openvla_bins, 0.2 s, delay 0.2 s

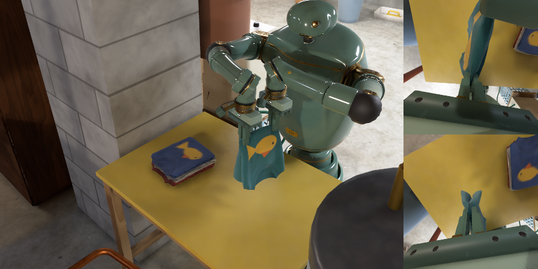R 137 18 1396, 3 81 58, -58 -46 67, 7. L 244 -28 1457, 4 81 58, -58 -45 67, 6. Base. Camera 1098, -3 -82 -58

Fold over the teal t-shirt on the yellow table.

128 128 128 128 128 128 11 128 128 128 128 128 128 11 128 128 115
